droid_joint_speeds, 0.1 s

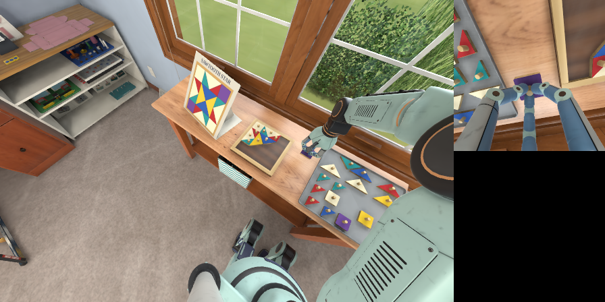R joints -15 31 93 -5 45 -26, 494 133 85, -1 -2 -100, 72 70 -2, 7, tips 0 -11 146, 10 6 146, -10 6 146. Torso joints 150. Base. Camera 33 247 689, 35 27 -90, 60 -80 0

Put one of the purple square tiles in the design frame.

[-0.43, 0.29, -0.51, -0.08, 0.26, 0.47, 1.00, 0.000, 0.000, 0.000, 0.000, 0.000, 0.000, 0.000, 0.000, 0.000, 0.000, 0.000, 0.000, 0.00]
